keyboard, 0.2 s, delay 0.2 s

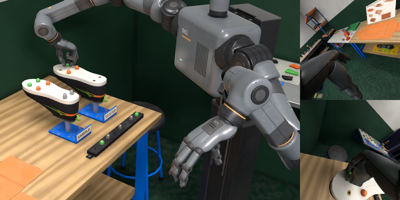R -342 783 1705, -1 100 1, 84 1 54, 9, tips 17 33 123, 24 57 124, 6 60 124, -13 42 58. L 141 596 751, 0 100 0, 89 0 45, 96, tips 17 13 122, 29 -106 123, 6 -107 125, -18 -107 121. Base. Camera 978, 2 49 87, 100 -5 0

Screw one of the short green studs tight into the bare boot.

R> d1 s1 e25 x9
